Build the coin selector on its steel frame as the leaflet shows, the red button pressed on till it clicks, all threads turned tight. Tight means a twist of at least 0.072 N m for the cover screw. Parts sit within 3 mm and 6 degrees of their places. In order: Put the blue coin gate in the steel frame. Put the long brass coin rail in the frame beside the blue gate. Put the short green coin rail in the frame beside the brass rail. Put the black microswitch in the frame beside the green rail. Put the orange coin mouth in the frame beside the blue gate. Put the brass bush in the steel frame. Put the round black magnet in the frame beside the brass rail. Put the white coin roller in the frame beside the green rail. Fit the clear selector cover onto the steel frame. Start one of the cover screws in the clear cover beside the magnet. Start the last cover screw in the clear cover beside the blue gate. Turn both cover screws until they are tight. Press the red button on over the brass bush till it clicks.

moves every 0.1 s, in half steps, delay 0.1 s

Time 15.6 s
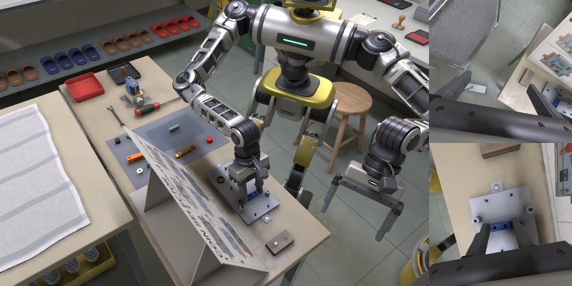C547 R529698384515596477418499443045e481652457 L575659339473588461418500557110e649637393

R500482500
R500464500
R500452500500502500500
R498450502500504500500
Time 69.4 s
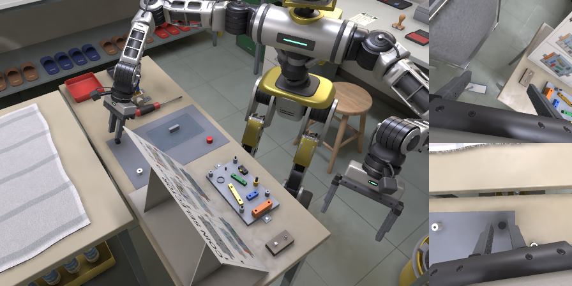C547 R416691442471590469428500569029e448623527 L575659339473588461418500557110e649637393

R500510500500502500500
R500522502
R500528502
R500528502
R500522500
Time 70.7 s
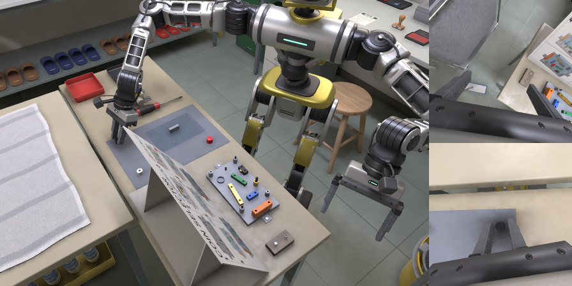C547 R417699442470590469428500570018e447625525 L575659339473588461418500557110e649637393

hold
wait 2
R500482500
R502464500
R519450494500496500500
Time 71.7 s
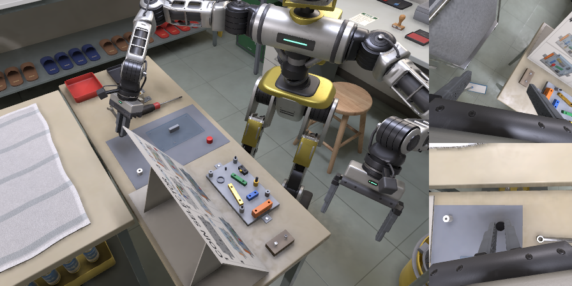C547 R427686439472590467424500565016e448623527 L575659339473588461418500557110e649637393

R598482459502488500500e494486460
R600488457502486500500e494486448
R599490455500486500500
R597492455500488498500
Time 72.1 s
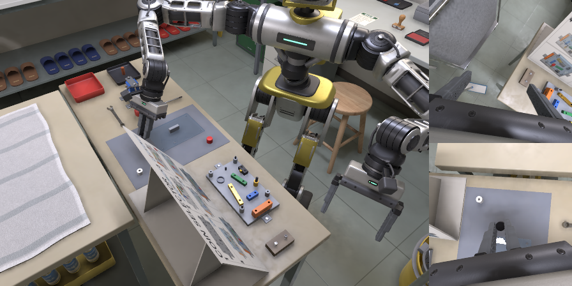C547 R446683431474590466419499559016e447621519 L575659339473588461418500557110e649637393

R597494453500488498500
R597496451500486500500
R594496449500486500500
R594500447500486498500e516490415
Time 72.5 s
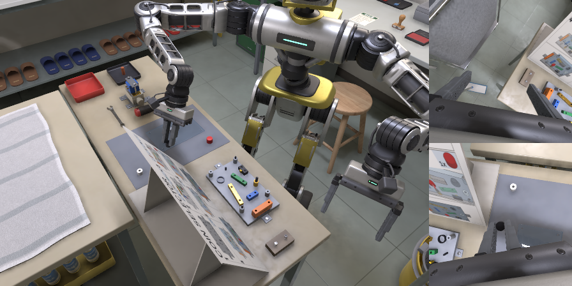C547 R467681421478590463414500551016e447620504 L575659339473588461418500557110e649637393

R594502447500488498500
R594504447500488500500
R593506445500486500500
R591512446498486500500
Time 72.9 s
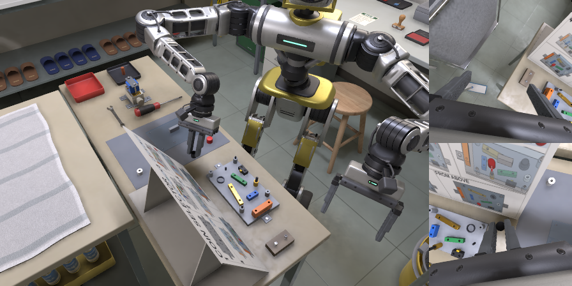C547 R490682408483591462409500541016e454619480 L575659339473588461418500557110e649637393

R584520451498488498500
R557536467500492498500
R528550485500496500500e519520470
R507546497500498500500
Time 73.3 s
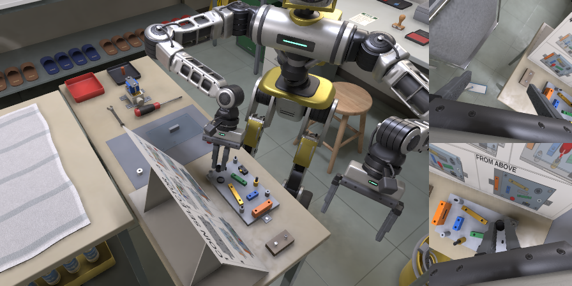C547 R505686399486591460406500534016e460622469 L575659339473588461418500557110e649637393

R502532500
R498516500
hold
R498500500
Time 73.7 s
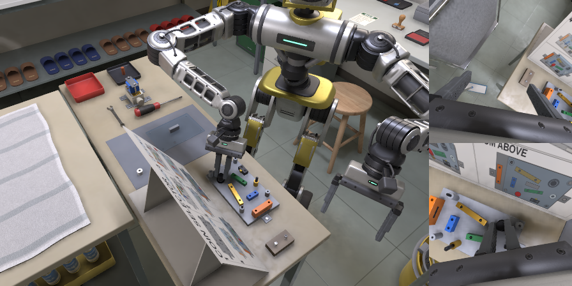C547 R506694399486591460406500534016e461625468 L575659339473588461418500557110e649637393

hold
hold
R500502502
R501504504
R500508502
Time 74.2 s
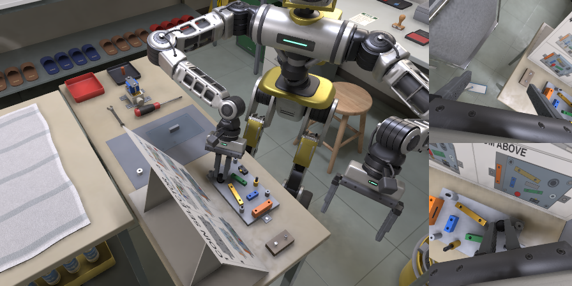C547 R506694399486591460406500534016e461626468 L575659339473588461418500557110e649637393

R500510500
R500508500498500500500
R500504500
R500504500
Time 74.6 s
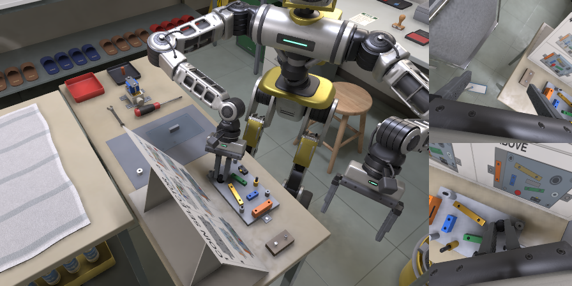C547 R506696399486590459406501534016e461627468 L575659339473588461418500557110e649637393

R500504500
hold
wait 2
R500500500500500500511
hold
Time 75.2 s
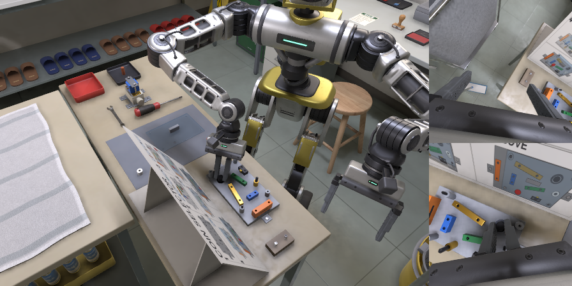C547 R506696399486590459406501534016e461627468 L575659339473588461418500557110e649637393

hold
hold
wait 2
R500486500
R500468500
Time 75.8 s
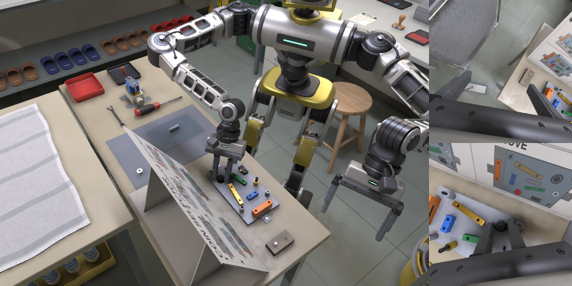C547 R506695399486590459406501534027e461627468 L575659339473588461418500557110e649637393

R500454502
R495448505500498500505
R468456522502496500500
R441466542502494500500
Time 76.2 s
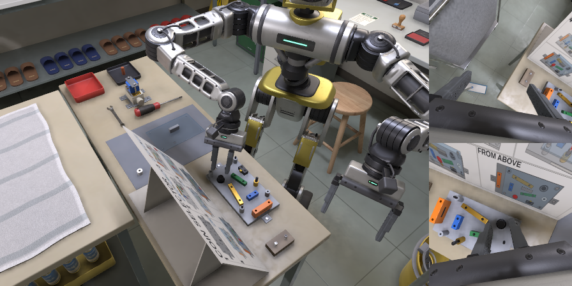C547 R504686400486590459405500533032e460623469 L575659339473588461418500557110e649637393

R425478555500492500500e454482588
R419488556500492500500e458488598
R414496553500492500500e464494601
R409498546500492500500
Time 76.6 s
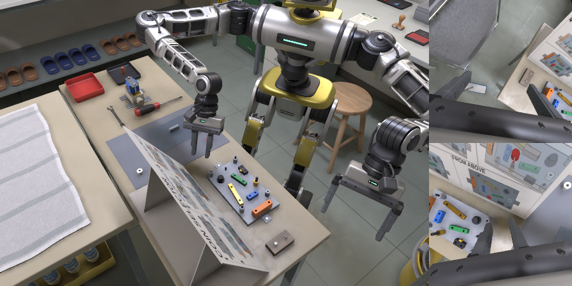C547 R488682412489590459404500527032e451619487 L575659339473588461418500557110e649637393

R405502534500492500500
R401508525502492500500
R400508509502492500500
R401508494500492502500
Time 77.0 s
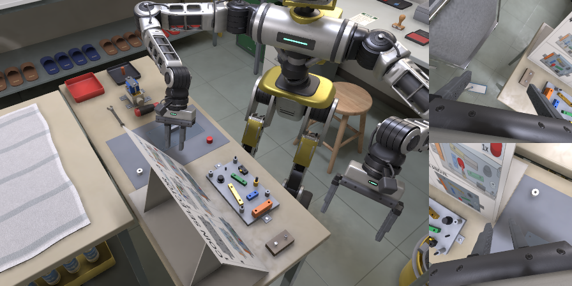C547 R467683418491591458402501522032e447620506 L575659339473588461418500557110e649636393

R404512476500492502500
R409518462500492500500
R424524455500492500500
R443528456500492502500e504508455
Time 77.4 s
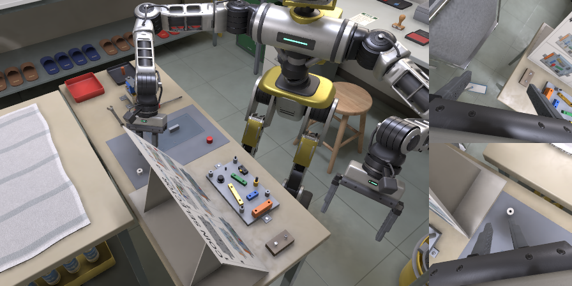C547 R447686413494591458401501516032e446622507 L575659339473588461418500557110e649636393

R468530471e504506467
R490526490
R500514500
R500504500
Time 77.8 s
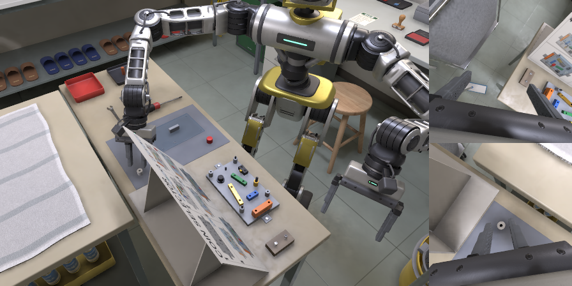C547 R441692408494591458401500513032e447624501 L575659339473588461418500557110e649637393

hold
hold
R502510502
R504522501
R504528501
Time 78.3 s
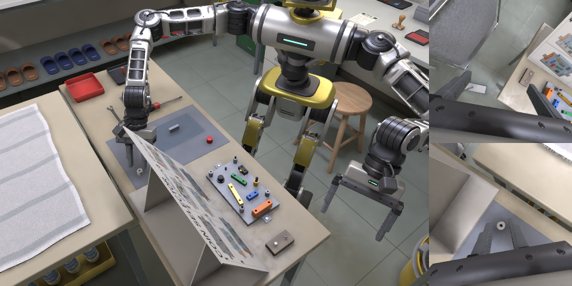C547 R441694408494591458401500513032e447624501 L575659339473588461418500557110e649637393

R500526500
R500522500
R500518502
R500510500
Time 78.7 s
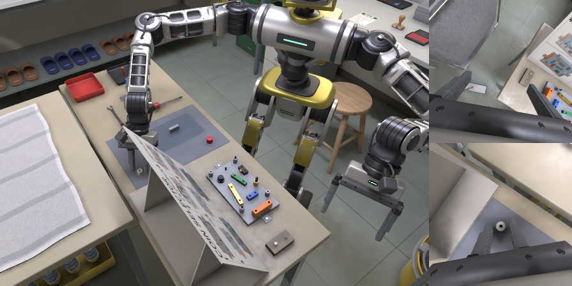C547 R442699408494591458401500513032e448627499 L575659339473588461418500557110e649637393

R500504500
R500502500
R500502500500500498468
hold
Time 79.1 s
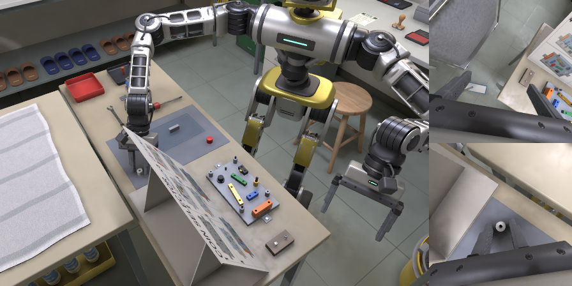C547 R442700408494591458401500513030e448627499 L575659339473588461418500557110e649637393

hold
hold
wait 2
R500482500
R503462504
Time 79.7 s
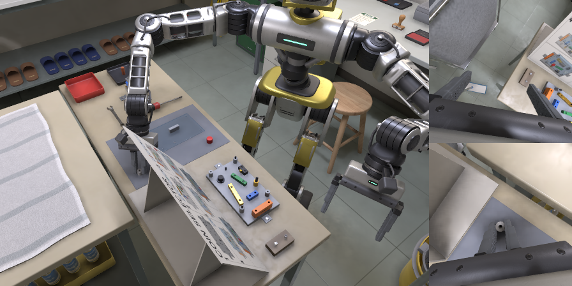C547 R442699408495591458401501513016e448627500 L575659339473588461418500557110e649637393

R515444515
R532440530
R559448540500498500500
R585462539
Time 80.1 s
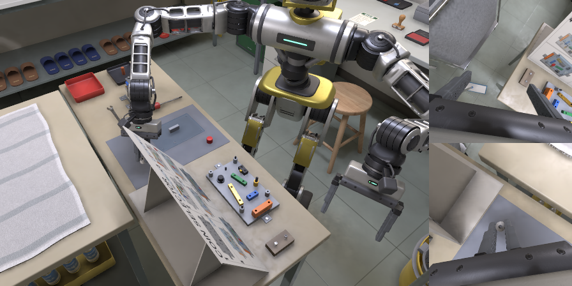C547 R449687414495590458401500513016e446622507 L575659339473588461418500557110e649637393

R601474528e500482512
R608482512
R611488497
R612494489
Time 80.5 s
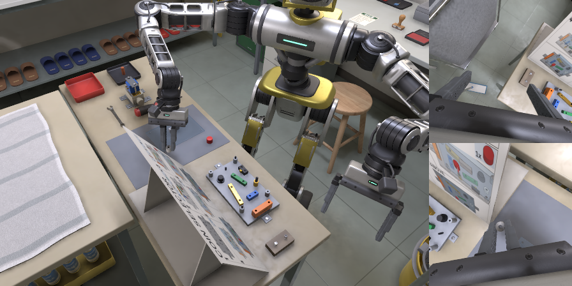C547 R468683417495590458401500512016e447620508 L575659339473588461418500557110e649637393

R613500483
R612502477500498500500
R609506473e527496407
R605514474e531498408
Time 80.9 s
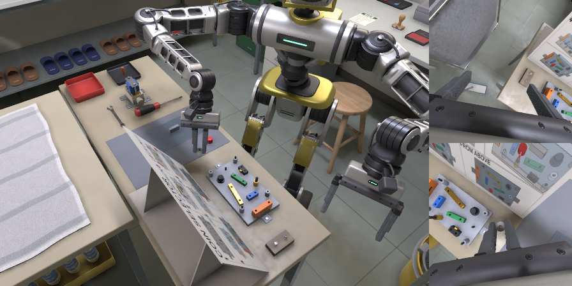C547 R495683412495591458401500511016e451619488 L575659339473588461418500557110e649637393

R586528480
R562542486
R533544494
R510534498
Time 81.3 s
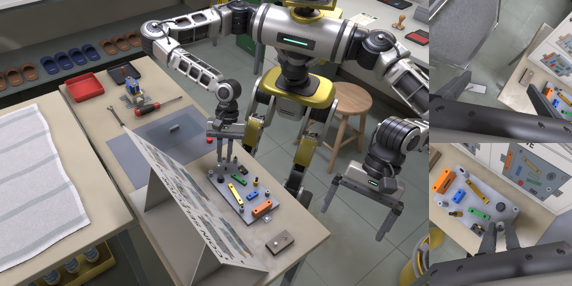C547 R510690409495591458401500512016e457623475 L575659339473588461418500557110e649636393

R500518500
hold
hold
R500502500500498500500
R500506500
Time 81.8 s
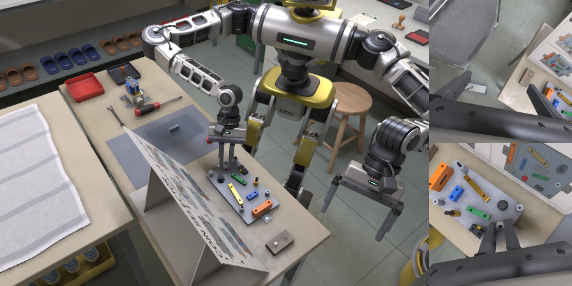C547 R510693409496591458401500511016e457625475 L575659339473588461418500557110e649636393

R500508502
R500510500
R500510500
R500512500502500498500
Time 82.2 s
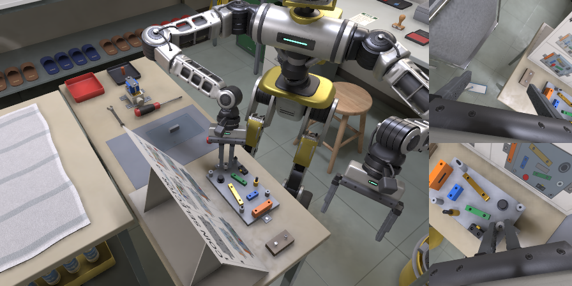C547 R510695409496591458401501510016e457626475 L575659339473588461418500557110e649636393

R500512500
R500512500500500500500
R500508500
R500506500
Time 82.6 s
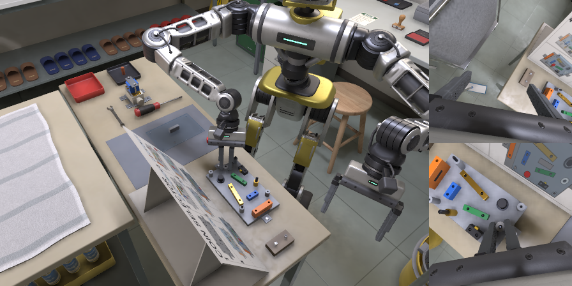C547 R510697409497591458401501511016e457627475 L575659339473588461418500557110e649636393

hold
hold
hold
R500500500500500500510
hold
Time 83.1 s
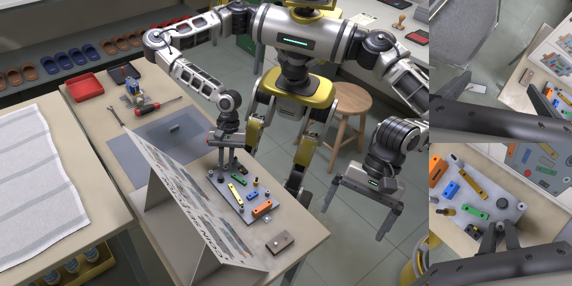C547 R510698409497591458401501511016e457628475 L575659339473588461418500557110e649636393

hold
hold
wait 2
R500482500
R500464500
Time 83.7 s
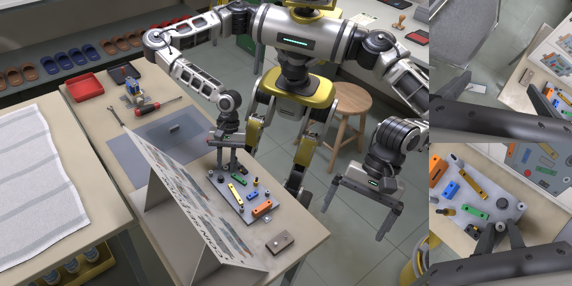C547 R510698409497591458401501511026e457628475 L575659339473588461418500557110e649636393

R498450500e496466503
R493448505500504500500
R473454528502516500500
R447464553502528500500
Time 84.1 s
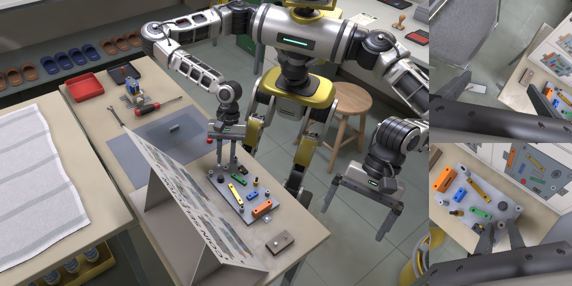C547 R509688410496591458401501512026e456622476 L575659339473588461418500557110e649636393

R432476568502536500500
R426486573502538502500
R425494575502538502500e472494589
R423498578502536500500e480494596
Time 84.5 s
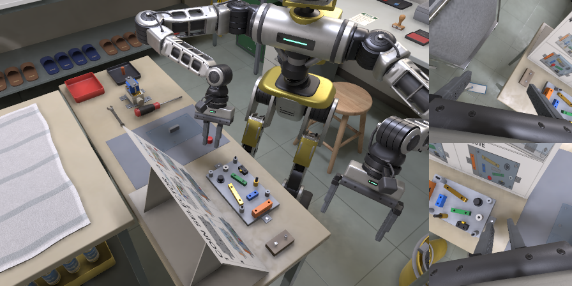C547 R496682423486591461406501535026e450620491 L575659339473588461418500557110e649636393

R425502577502536500500
R425506577502538500500
R425510577504538499500
R427514575504536499500
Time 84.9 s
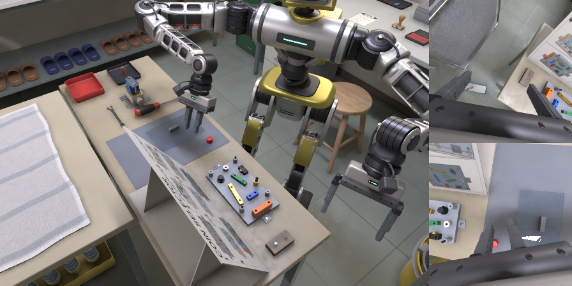C547 R480682440477592467420501559026e446620512 L575659339473588461418500557110e649636393

R434522568502534500500
R446530559502530500500
R468532535500520502500
R488530512
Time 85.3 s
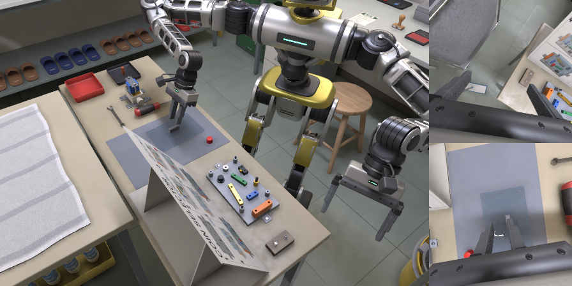C547 R464688456470592476439500579026e449624532 L575659339473588461418500557110e649636393

R498518500502502500500
hold
R500500498500500500500
R500500500
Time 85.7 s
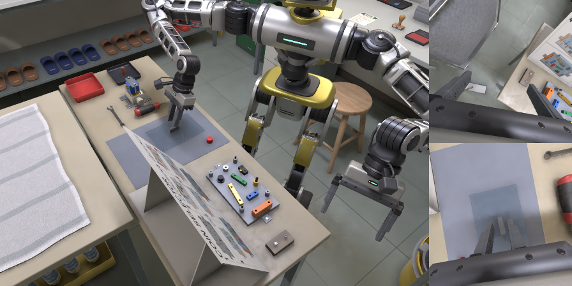C547 R464691456469592477440500580026e449624531 L575659339473588461418500557110e649636393

hold
hold
R502510500
R502522502
R502528502
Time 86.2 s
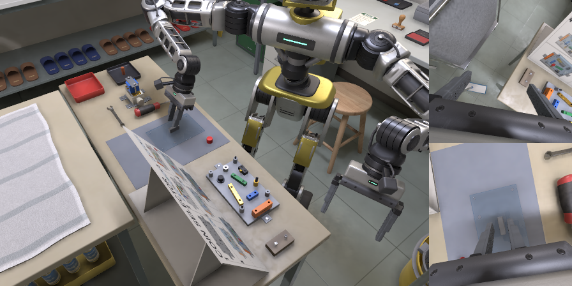C547 R464692456469592477440500580026e449624531 L575659339473588461418500557110e649636393

R502526502
R502522500
R500516500
R500510500
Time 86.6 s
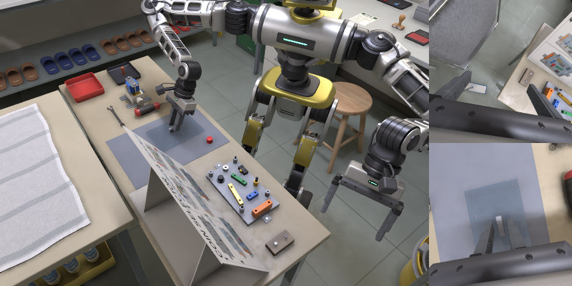C547 R464697456469592477440500580026e448626530 L575659339473588461418500557110e649636393

hold
R500502500
R500500500498500502473
hold
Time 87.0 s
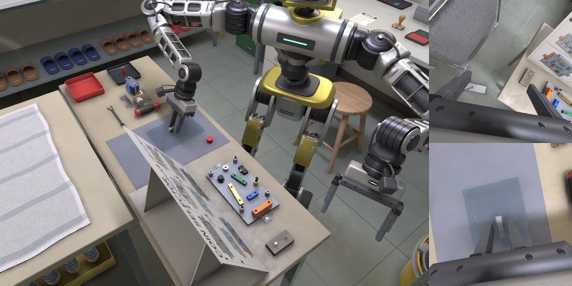C547 R464699456469592477440500580026e448626529 L575659339473588461418500557110e649636393

R500500500500500500500
hold
hold
hold
R500484500
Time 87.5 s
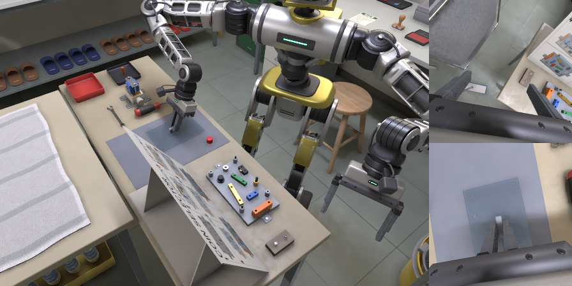C547 R464699456469592476440500580011e448626529 L575659339473588461418500557110e649636393

R500466500
R502452498500496500500
R507448495500490500500
R521450482500480500500
